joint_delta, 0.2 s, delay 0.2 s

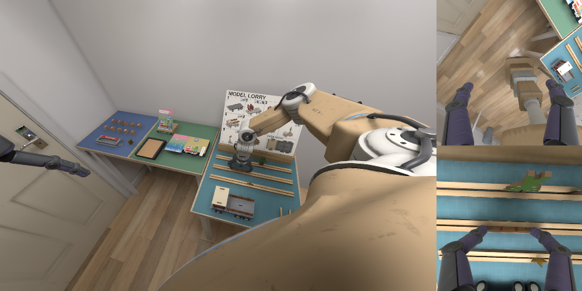R joints 73 44 -123 83 -44 -15 -90, 365 -403 884, 9 -10 -99, -77 -64 -1, 75, tips 0 -47 146, 0 45 146. L joints 131 16 -106 94 -84 39 -105, 376 161 1306, 0 0 -100, 0 -100 0, 126, tips 0 75 146, 0 -74 147. Torso joints 701. Base. Head -36 48. Camera 80 -48 1568, 54 -39 -75, -59 -81 0

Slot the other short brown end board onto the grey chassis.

R546536522628403454690485t500511499i500481498 L499501500502501499502500 T501 B500500500 E500500
